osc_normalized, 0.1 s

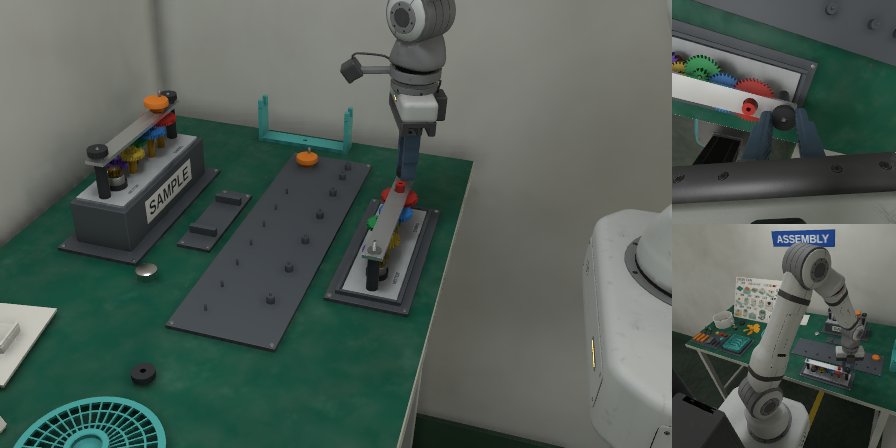R 422 -207 83, 0 0 -100, 33 -94 0, 23. Base. Camera 307 709 568, 19 -82 -54, -97 -25 3

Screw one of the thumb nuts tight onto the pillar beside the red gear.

[0.000, 0.002, -0.002, 0.000, 0.000, -0.303, 0.68, 0.000, 0.000, 0.000]
